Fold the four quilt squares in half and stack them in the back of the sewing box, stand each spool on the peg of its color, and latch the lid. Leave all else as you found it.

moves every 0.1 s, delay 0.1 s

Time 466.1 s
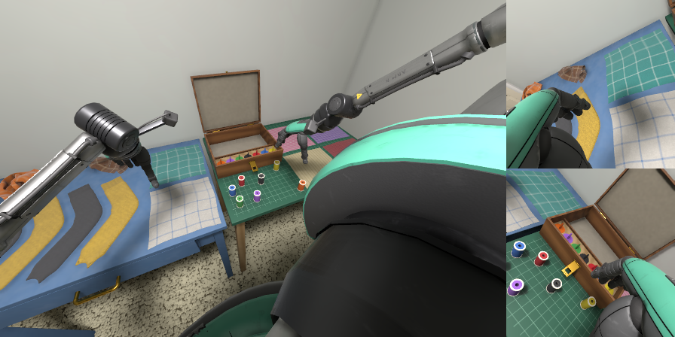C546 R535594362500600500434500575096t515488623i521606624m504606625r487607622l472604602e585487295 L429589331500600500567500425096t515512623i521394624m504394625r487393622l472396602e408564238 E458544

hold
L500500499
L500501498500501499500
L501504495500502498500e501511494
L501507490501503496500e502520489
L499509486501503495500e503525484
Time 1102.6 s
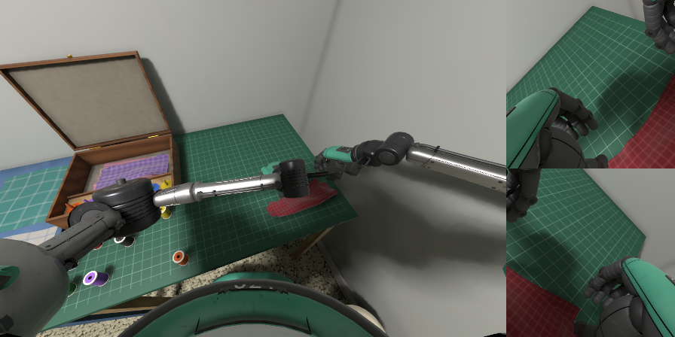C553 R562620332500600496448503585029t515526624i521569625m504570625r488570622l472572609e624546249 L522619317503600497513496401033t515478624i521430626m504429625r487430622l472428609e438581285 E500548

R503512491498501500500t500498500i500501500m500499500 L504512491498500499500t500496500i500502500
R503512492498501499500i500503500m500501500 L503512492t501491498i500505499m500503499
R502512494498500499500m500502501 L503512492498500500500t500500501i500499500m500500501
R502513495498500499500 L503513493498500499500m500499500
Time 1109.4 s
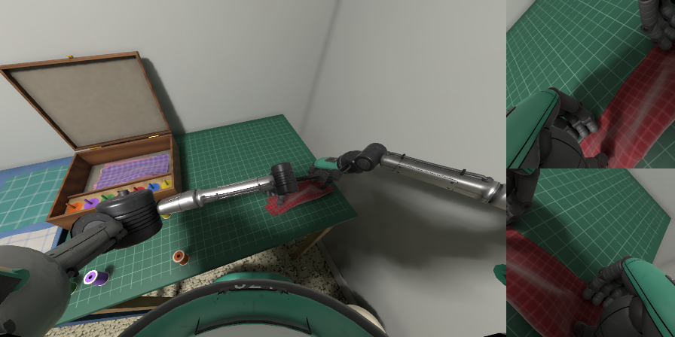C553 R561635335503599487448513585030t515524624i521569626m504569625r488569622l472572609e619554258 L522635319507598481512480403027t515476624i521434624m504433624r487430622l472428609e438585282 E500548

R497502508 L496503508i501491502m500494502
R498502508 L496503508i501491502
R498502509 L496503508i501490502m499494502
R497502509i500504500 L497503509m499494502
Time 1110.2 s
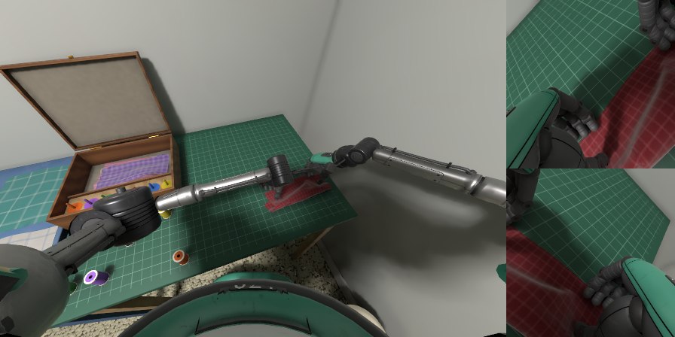C553 R559635341503599487448513585030t515524624i521570625m504568625r488569622l472572609e616557263 L520635325507598481512480403030t515476624i521431625m504431625r487430622l472428609e437583283 E500548

R497502509 L496503509
R497502509 L496503509m500494502
R497502509m500506502 L497504509
R497502509i500503501 L496504509
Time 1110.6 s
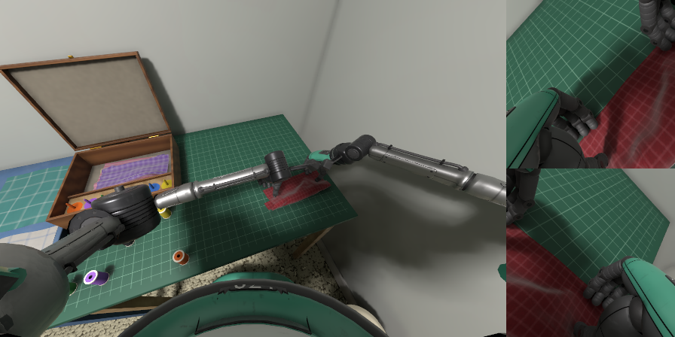C553 R558635344503599487448513585030t515524624i521570625m504568625r488569622l472572609e615557264 L519635328507598481512480403031t516476624i521429625m504430625r487430622l472428609e437583284 E500548

R497502509 L496503509i500493502
R497502509m499507502 L496503509t500499500i500496501m500498501r500503500l500503500
R498502507 L497504506t500494499i500502500m500501500r500506500l500506500
L498504504t500491499i500504499m500503499
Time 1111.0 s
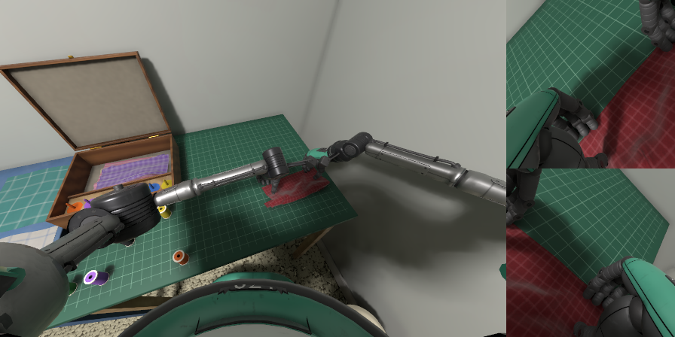C553 R557635347503599487448513585030t515524624i521569625m504569625r488569622l472572609e613558267 L518635331507598481512480403028t516475624i521431625m504431625r487433622l472430609e437582284 E500548

Lt499501500i500499500m500499500r500498500l501498500
hold
Lm500497501
Rt500501500i500501500m500503501r500498500l500498500 L499502500t500500501i500499501m500500501r500503500l500502500
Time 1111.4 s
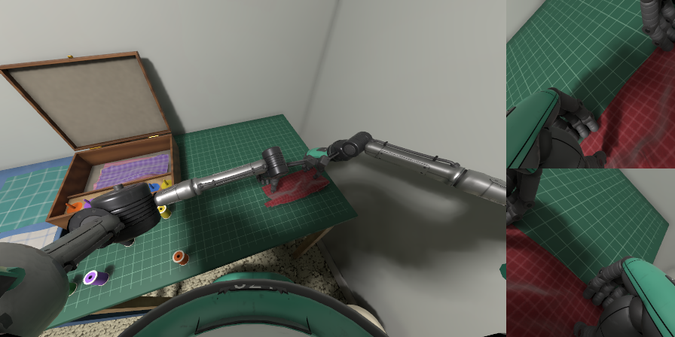C553 R557635347503599487448513585030t515524624i521569625m504569625r488569622l472572609e613558267 L518635331507598481512480403027t515475624i521433625m504432625r487431622l473429609e437582284 E500548

R500501502t500505500i500495500m500496500r500494500l500495500 L499501500t500496501i500503501m500504501r500506500l500505500
R500500502l500495500 L499499500501500500500t500495500r500506500
R500497501t500504500i500495500m500495500r500495500l500495500 L499497499502500500500t500494500i500505500m500505500r500504500l500505500
R500495499501500501500t500504500i500495500m500495500l500496500 L500495498502500500500t501492498i500504499m500502499r500505500l500506500
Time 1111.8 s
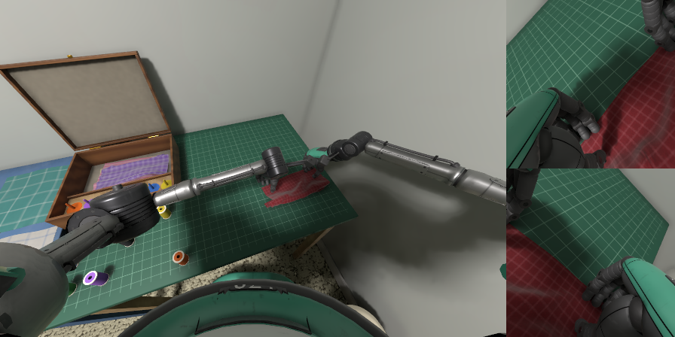C553 R557635346503599487448513585021t515529624i521564626m504565625r488564622l472567609e613558266 L518634331507598482512482402019t515470625i521436626m504437626r487437622l473434609e436582283 E500548

R500495498t500504500i500497500 L501495497503499500500t500499500i500502500m500502500r500501500l500501500
R501497497t500506499i500496499m500499500r500495500l500495500 L502497496503499500500t500499500m500501500l500500501
R502499496501500501500t499500500i500499500m500499500r500499500l500498500 L504499494502500501500t500502500l500499500
R503500494t500500501l500501500 L505500493502500501500
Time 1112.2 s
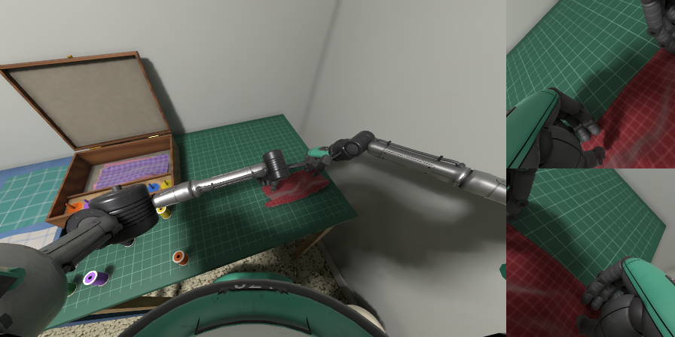C553 R557634346502599488448512585013t515533624i521560625m504562625r488560622l472562609e614558265 L518633330507599486513485402014t515467624i521438626m504438625r487439622l472436609e436582284 E500548

R503500494r500502500 L505500492502500501500
R503499495501500500500 L504500493
R502501496 L502501495501500500500t500500501
R501504498t500500499 L501504497
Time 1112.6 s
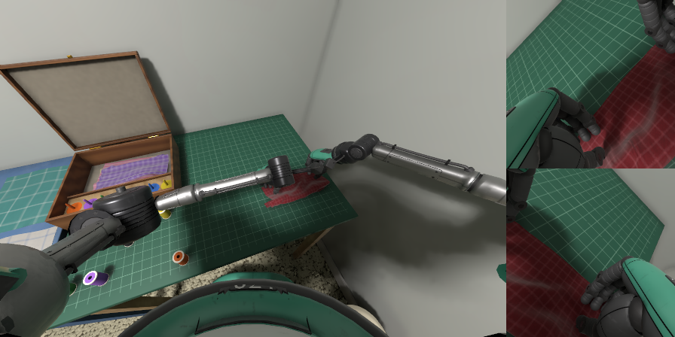C553 R559634343502599490448510585013t515532625i521561626m504561625r488562622l472564609e616557262 L520633327506599489513488402015t515468624i521438626m504438625r487438622l473436609e437583283 E500548

R500505499 L500505499
R500504499 L500504500
R500502499
hold
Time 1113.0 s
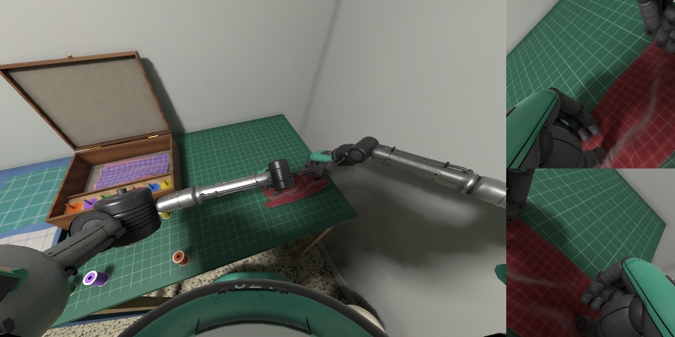C553 R559636343502599489448510585013t515532624i521561626m504561625r488562622l472564609e616557262 L520635326506599489513488402015t515468625i521438626m504438625r487438622l473436609e438584282 E500548

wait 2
R500501500 L500500500
L500501500
Ri500501500
R500502500m500501500 L500501499
hold
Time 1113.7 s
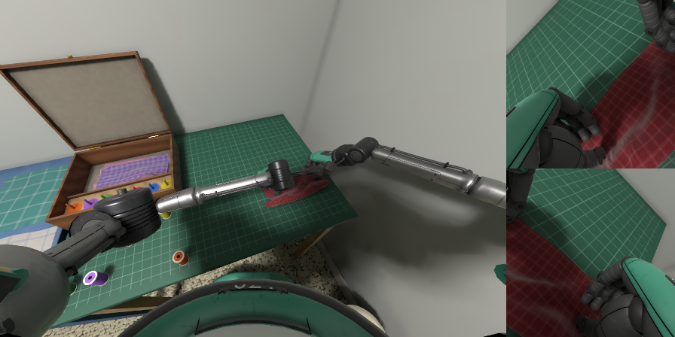C553 R559636343502599490448510585013t515532624i521560625m504560625r488562622l472564609e615557262 L520635326506599489513488402015t515468625i521438626m504438625r487438622l473436609e438584282 E500548

R500501499 L500501500
Ri500502500
Li499501499
R499501502m500501501 L499501501
R498501505 L498501504
R497501507t500503499i500501500m500501500r500495500l500495500 L497501507
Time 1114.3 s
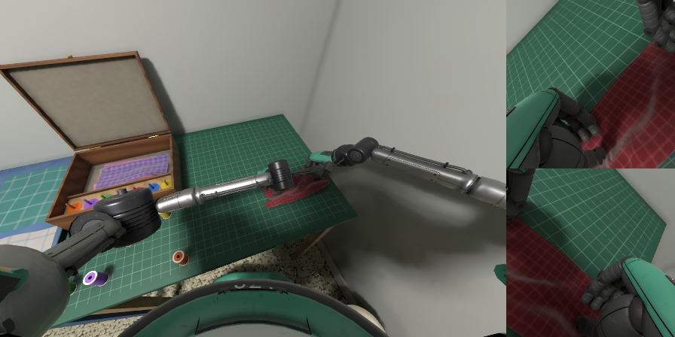C553 R559636344502599489448510585013t515532624i521560625m504560625r488562622l472564609e615558263 L520635327506599489513488402014t515468625i520439625m504439625r487438622l473436609e437584282 E500548

R496501508t500507498i500498500m500501500 L496501509i501499501
R496501508t500499501i500501501m500502501r500501500l501501500 L496501509
R496501508t500497501m500503501 L496501508m500498501
R497501508i500504502m500503502 L496501508m499497501
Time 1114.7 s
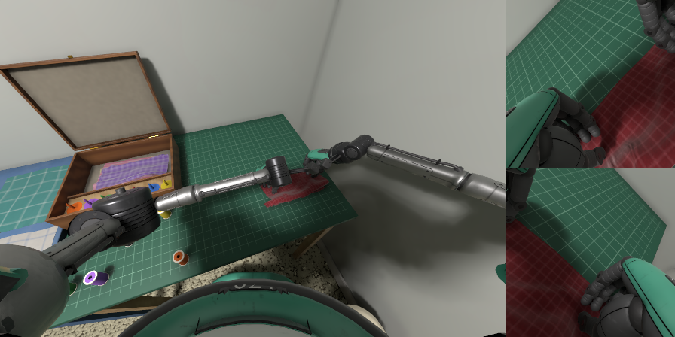C553 R557636347502599489448510585009t515535624i521558624m504559624r488559622l472562609e613559266 L519635330506599489513488402012t515468625i521441625m504440625r487438622l473436609e437583283 E500548

R497501508i501505502m500504502l500501500 L496501508i500496501
R497502509i501506502 L496502508
R496502509i501507501m500504502 L496502509i500495501m500497501
R496502509m500505502 L496502509m500496502
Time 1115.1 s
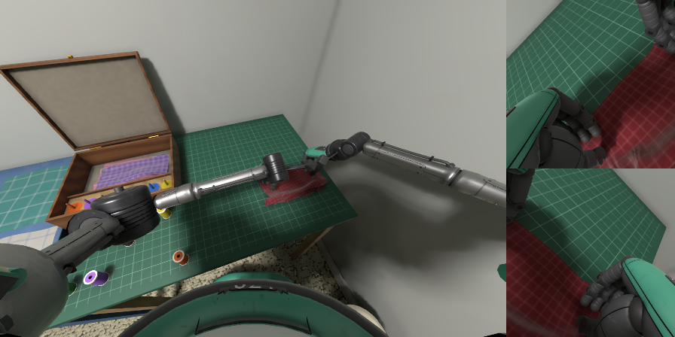C553 R556636350502599489448510585011t515532624i521558625m504559624r488562622l473564609e611560268 L518636333506599489513488402012t515468625i521441625m504440624r487438622l473436609e437583284 E500548

R496501509i500508501 L496502509i500494502
R497501508i500507502m500506503 L495502509m500496502
R497502508i500506502 L495502509
R496502509 L495503509i500494501m500496502
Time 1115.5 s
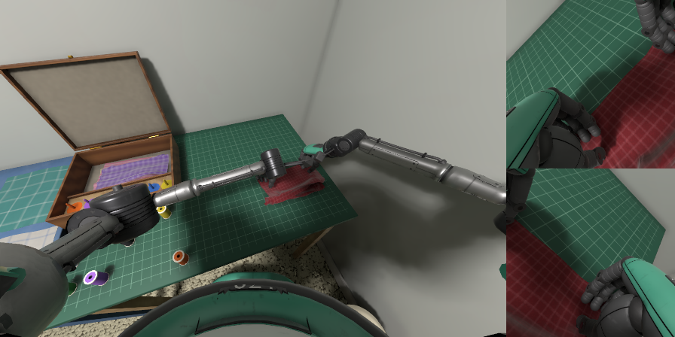C553 R555636353502599489448510585014t515532624i521562625m504560625r488562622l473564609e609561271 L516635337506599489513488402013t515468625i521440625m504439625r487438622l473436609e436582284 E500548

R496502509m499506502 L495503509i500494501
R496502509 L495502509i500493501
R496502509 L495502509m500495502
R497502509 L495502509
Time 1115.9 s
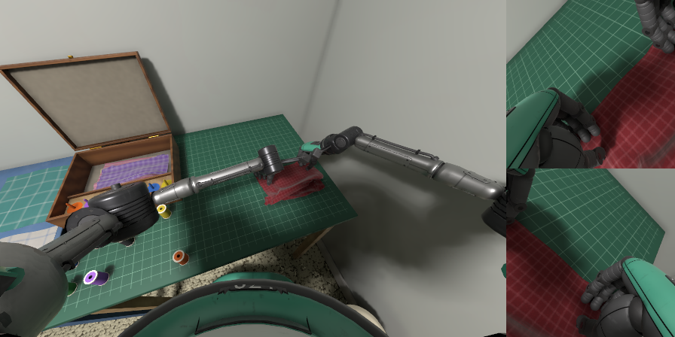C553 R553636356502599489448510585014t515532624i521562626m504561625r488562622l473564609e606561273 L515635340506599489513488402014t515468625i521438625m504439625r487438622l473436609e436581285 E500548

R496502509i500504501 L495503509m500495502
R496502509 L495503510
R496502509 L495502510
R497502509m500505502 L495502509
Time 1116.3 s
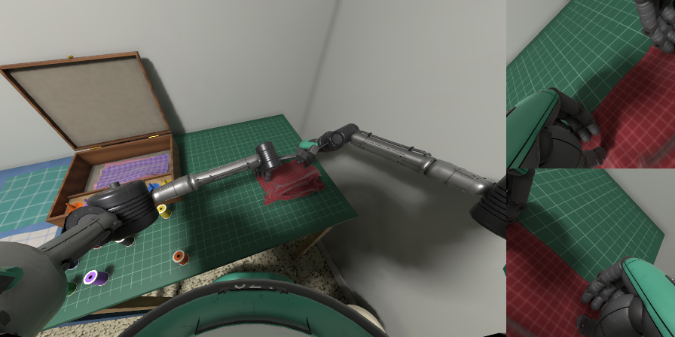C553 R552636360502599489448510585014t515532624i521562626m504562625r488562622l473564609e604562276 L513635343506599489513488402015t515468625i521438625m504439625r487438622l473436609e436581285 E500548

R497502509 L495502509i501497502m500495502
R497501509i500503501 L495503509
R496502509 L496502509
R496502508i500502500 L495502509i500495501m499495502
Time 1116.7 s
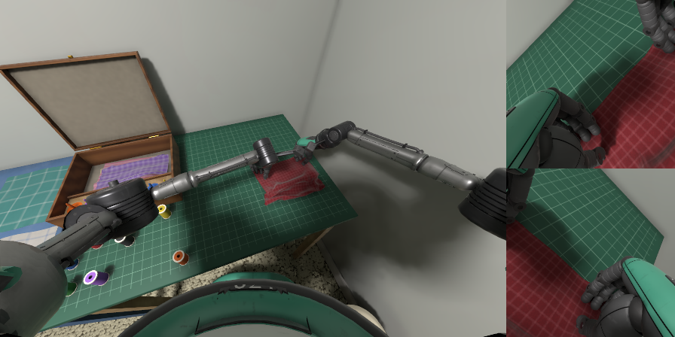C553 R550636363502599489448510585015t515532624i521563626m504562626r488562622l473564609e601563278 L512635346506599489513488402014t515468625i521439626m504439625r487438622l473436609e436580286 E500548

R496502508i500502500m500504501 L495503509
R497502509 L495503509i500496500m499496501
R497502509 L495502508
R496502509i500502501m500504502 L495502509
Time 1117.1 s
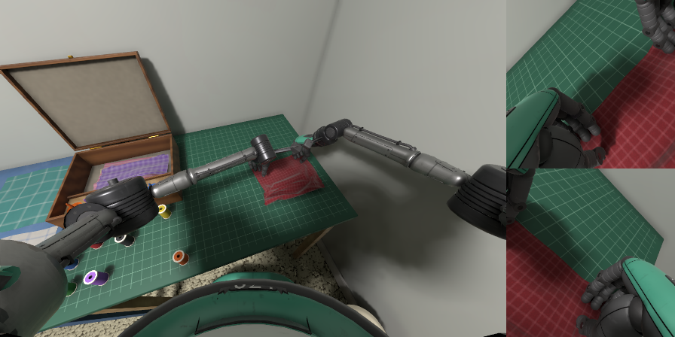C553 R549636366502599489448510585015t515532624i521562625m504562625r488562622l473564609e598563280 L510635349506599489513488402014t515468625i521438626m504439625r487438622l473436609e436579286 E500548

R496502509 L495502509
R496502508i500502501 L496502508
R497502508 L496502509
R497502507 L497502507
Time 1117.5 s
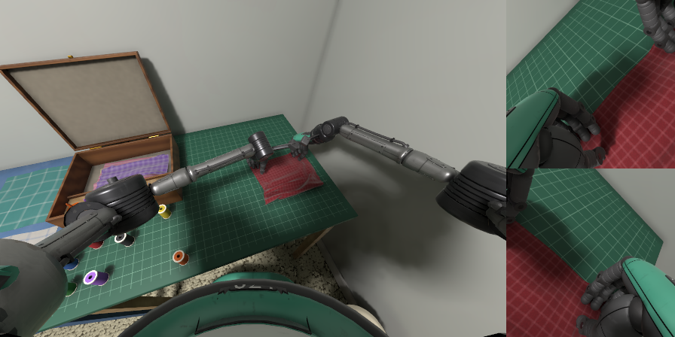C553 R548636369502599489448510585014t515532624i521561626m504561625r488562622l473564609e596564282 L509635352506599489513488402015t515468625i521438625m504438625r487438622l473436609e436579287 E500548

hold
Ri500504500 Li500498501m500496502
L499502501
Ri501503500
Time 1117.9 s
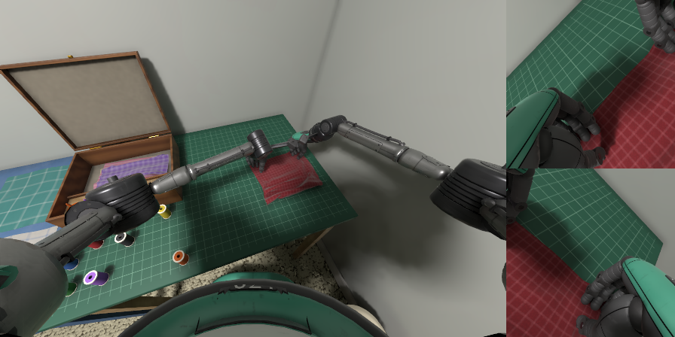C553 R547636370502599489448510585014t515532624i521561625m504561625r488562622l473564609e594564283 L509635354506599489513488402015t515468625i521438626m504438625r487438622l473436609e437578287 E500548

Li500498500m500497501
L498502502
R498501504 L497502505
R497502506i500501501 L495502507
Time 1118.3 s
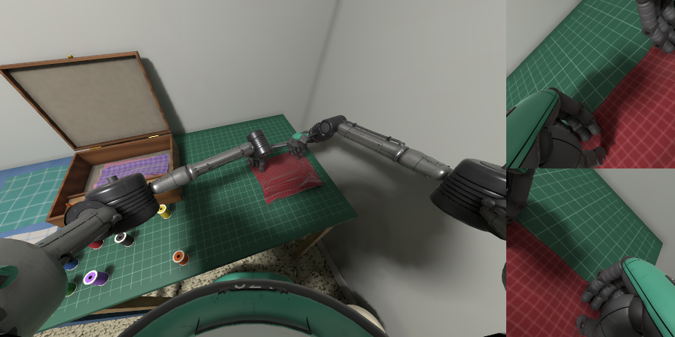C553 R547636371502599489448510585015t515532624i522563625m504561625r488562622l473564609e594564283 L508635354506599489513488402015t515468625i521438625m504438625r487438622l473436609e437578287 E500548

R496502507i500500501m499505502 L495502508
R495502507 L495502508i500499501m500497502
R495502508m499506502 L495502509
R495501507i500502500 L494502509
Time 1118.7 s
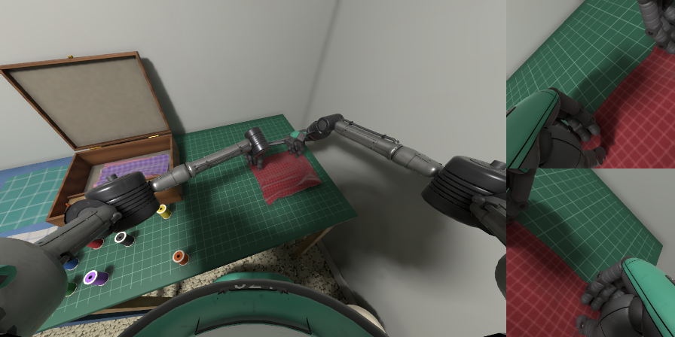C553 R545636374502599489448510585013t515532624i521560625m504561625r488562622l473564609e591564285 L506635358506599489513488402014t515468625i521439625m504439625r487438622l473436609e437578288 E500548

R496501507 L494502509
R495502507i499502500m500506502 L494502509i500497500m500495501
R495502507 L494502508
R496501507 L495502508
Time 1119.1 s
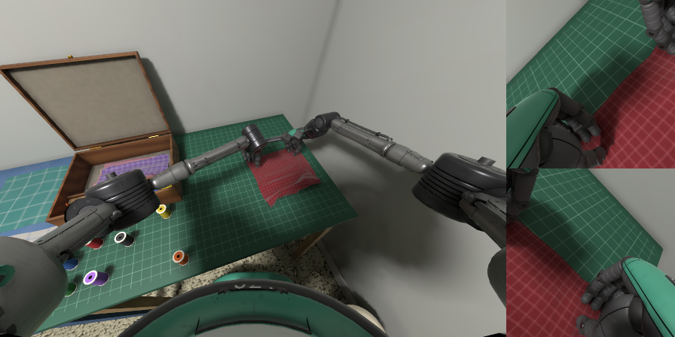C553 R543636376502599489448510585014t515532624i521561625m504561625r488562622l473564609e588564287 L504635360506599489513488402014t515468625i521439625m504439625r487438622l473436609e437577288 E500548

R495502507m500506503 L495502509i500497501
R496502507 L495502509m500496502
R495502507i501500500 L494502508
R495502507 L494502508
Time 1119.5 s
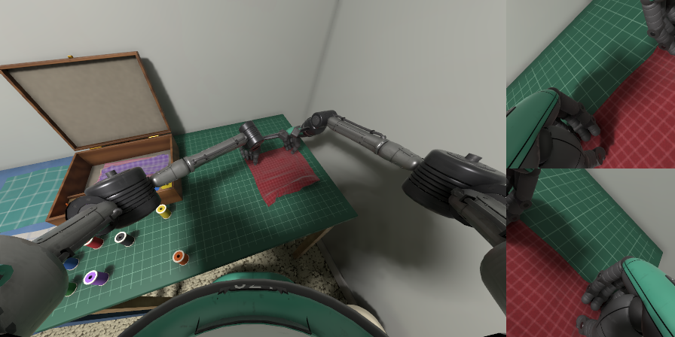C553 R541636379501599489448510585014t515532624i521562625m504560625r488562622l473564609e583564289 L502635364506599489513488402014t515468625i521439625m504438625r487438622l473436609e437576289 E500548

R495502507 L494503509
R496502507i500500501m500508503 L494503509
R495502507 L494502509
R495502508 L494502509i500496501m499495502
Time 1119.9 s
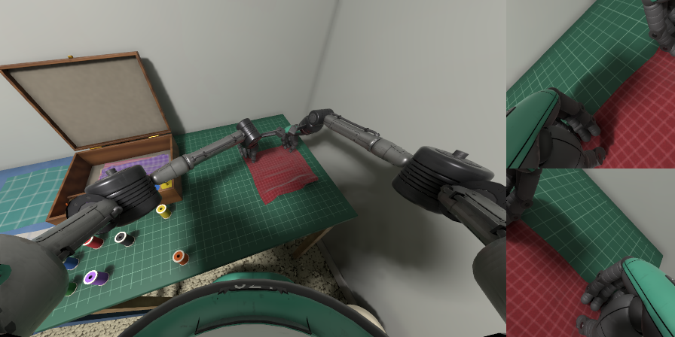C553 R540636382502599489448510585013t515532624i521560625m504560625r488562622l473564609e579564291 L500635368506599489513488402014t515468625i521439625m504439625r487438622l473436609e438575290 E500548

R495502508 L495503509
R496502506i500503500 L495503508
R497502504m500508502 L496503505
Li500496501
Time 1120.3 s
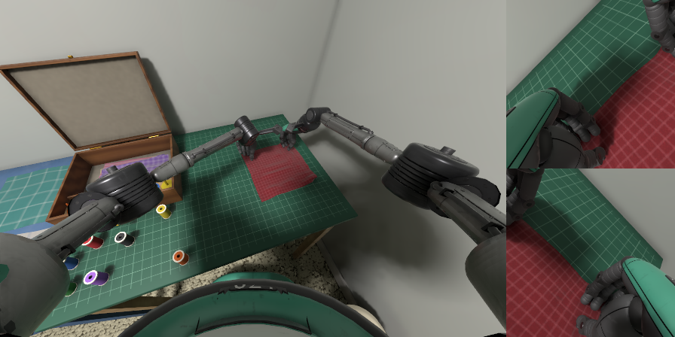C553 R538636384502599489448510585014t515532624i521561625m504561625r488562622l473564609e576564292 L499635370506599489513488402014t515468625i521439625m504439625r487438622l473436609e439574290 E500548

hold
Rm500507503
R499502501 L498502501
R497502502 L496502502
R494502504 L494502503
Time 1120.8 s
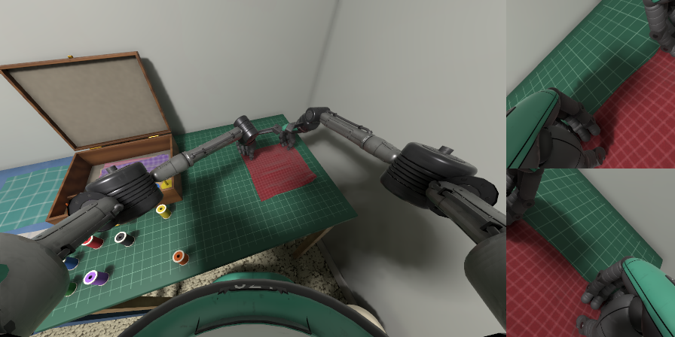C553 R538636384502599490448510585015t515532624i521562625m504562625r488562622l473564609e575564293 L499635370506599489513488402015t515468625i521438626m504438625r487438622l473436609e439574290 E500548

R493502505i500499500 L493503503m500496502
R492502504501500501500m499507503 L492503502
R492502504m499507503 L492502502
R493502504 L492503502
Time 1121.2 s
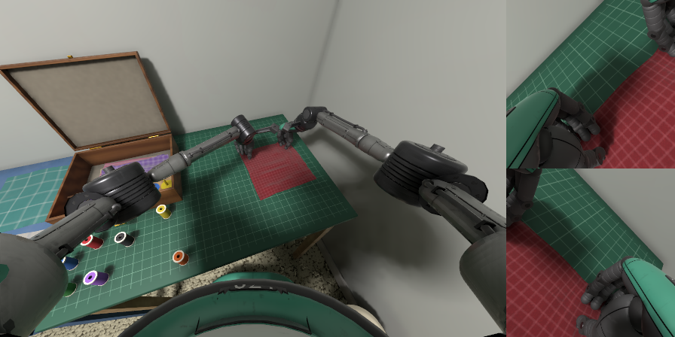C553 R535636386501600490448509585014t515532624i521561625m504562625r488562622l473564609e572564294 L497635371506599489513488401016t515468625i521437626m504438626r487438622l473436609e438574290 E500548

R493501504 L492503502i500499500m500497502
R492501504501500500500 L492503502
R492502505 L492503502i501500500
R493502505501500501500 L492502502i500501500m499497501
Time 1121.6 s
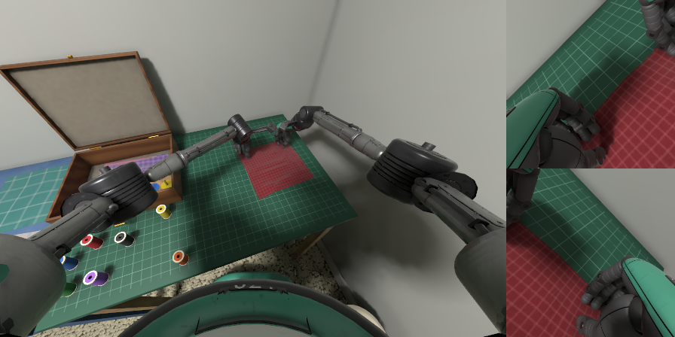C553 R532636388501600491448508585014t515532624i521561625m504561625r488562622l473564609e568563295 L494635372506599489513488401015t515468625i521436626m504439626r487438622l473436609e436574290 E500548

R493501504 L492502502i500502500
R494501503m500506502 L494503502
R495501502 L496502501
Rm501506502
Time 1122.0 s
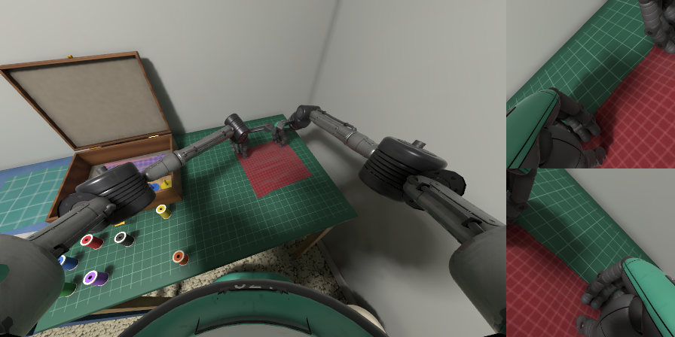C553 R530636389500600492448507585014t515532624i521561625m504562626r488562622l473564609e564563295 L492635373505599489513488402014t515468625i521439626m504439626r487438622l473436609e435574290 E500548

Rm501505502
hold
R499501500t500496500i500504500m500509501r500504500l500504500 Lt500502500i500498500m500494501r500497500l500497500
R499498500500499500500t500491500i500510500m500515501r500509500l500509500 L499499499500500500500t500508499i500491499m500487500r500492500l500492500
R499495499t500486500i500515500m500523500r500513500l500512500 L500495499501499500500t500513500i500484499m500480500r501490500l500488500
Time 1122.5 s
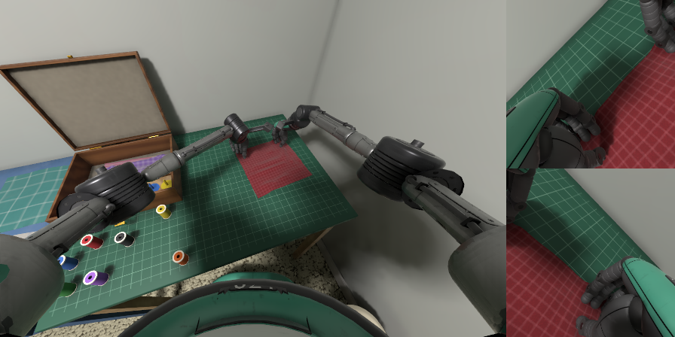C553 R530635389500600492448507585023t515528624i521565625m504569626r488566622l473568609e565563295 L491635372505599489513488402020t515470625i521436625m504434626r487435622l473433609e434574290 E500548

R501490498501499500500t500488500i500512500m500520499r500512500l500512500 L501490498502499501500t500513500i500485500m500479499r501490500l500488500
R502486497502499501500m500503499 L501486497503499501500i500492500m500493499r500491500l500491500
R502485495501498501500m500494499 L502485495503498501500m500502500
R503487493501498500500m500492500 L503487493502498501500m500506500
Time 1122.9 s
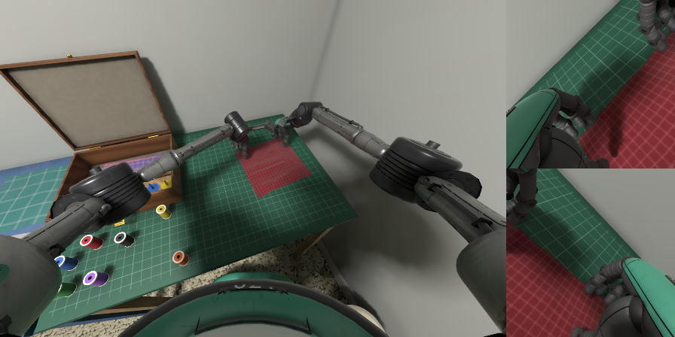C553 R530630387500600494446505584047t515517624i521577625m504582626r488577622l473580609e572562294 L492630371504600493515492401047t515483625i521422625m504419625r488423622l472420609e432574289 E500548

R504488492501499500500 L504489492502499501500
R505490490500499501500 L504490491
R505491489500499501500 L505490489501499501500
R506491487501499501500 L507490487
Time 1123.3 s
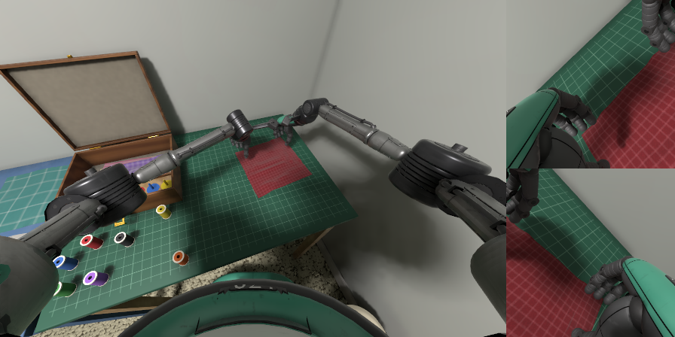C553 R532626383499600495445504583046t515516624i521577625m504578626r488578622l473580609e581562291 L494625367503600496517495402046t515483625i521422625m504422625r487422622l472420609e430574289 E500548

R507491485501498500500 L508491485501499500500
R508492484 L508492484
R509494483500499501500 L509494483501499501500
R510495482500499501500 L509495482
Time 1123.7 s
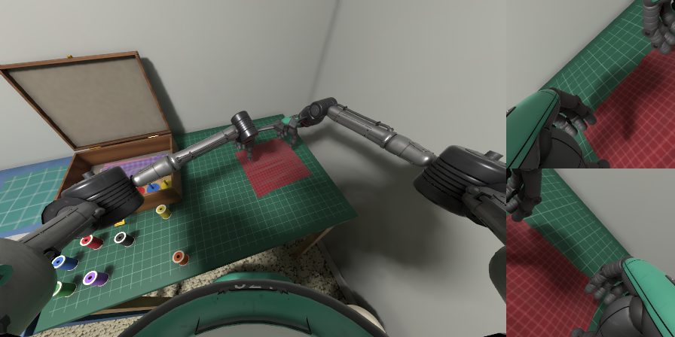C553 R536622377499600497443502582046t515516624i521577625m504578626r488578622l473580609e591562286 L497622360503600498519497402046t515483625i521422625m504422625r487422622l472420609e429575287 E500548

R510496482e521496488 L510496482e499501499
R508497484500499500500e518496489 L508498483500500500500e499501499
R506499487e513498491 L506499487e500502499
R504500491500499501500 L505500491500499500500
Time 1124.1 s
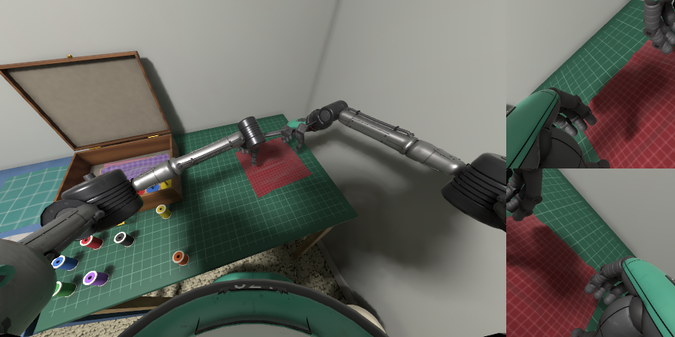C553 R539621370499600498442501582046t515516624i521577625m504578626r488578622l473580609e598560281 L500621353503600498519498402046t515483625i521422625m504422625r487422622l472420609e429576287 E500548

hold
hold
R500500500
hold
